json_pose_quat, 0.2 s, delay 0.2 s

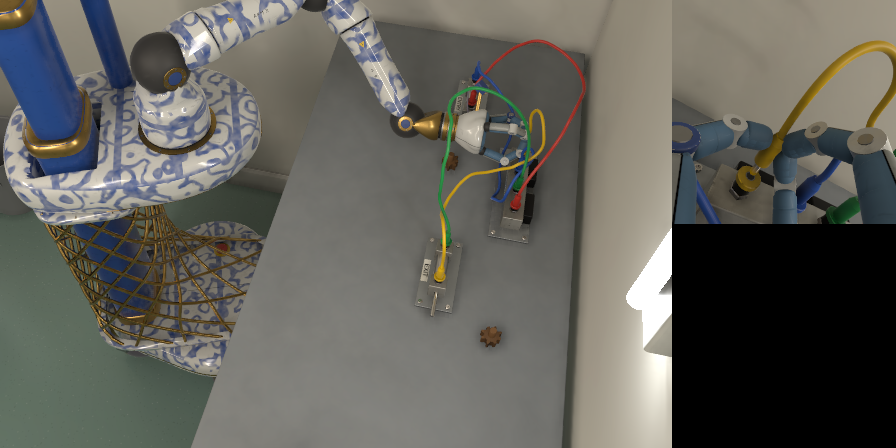R 767 -140 100, 93 -36 2, -36 -93 8, 5, tips 0 -18 133, 5 4 132, -6 4 131. Base. Camera 243 -1046 1174, 8 57 -82, 99 -14 0
{"arm": {"position": [0.767, -0.140, 0.100], "rotation": [0.160, 0.694, -0.103, 0.695], "gripper": 0.005, "thumb": [0.000, -0.018, 0.133], "index": [0.005, 0.004, 0.132], "middle": [-0.006, 0.004, 0.131]}, "base": [0.000, 0.000, 0.000]}

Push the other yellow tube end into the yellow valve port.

{"arm": {"position": [0.766, -0.141, 0.090], "rotation": [0.160, 0.693, -0.103, 0.695], "gripper": 0.000, "thumb": [0.000, -0.006, 0.125], "index": [-0.008, -0.005, 0.121], "middle": [0.006, -0.004, 0.121]}}
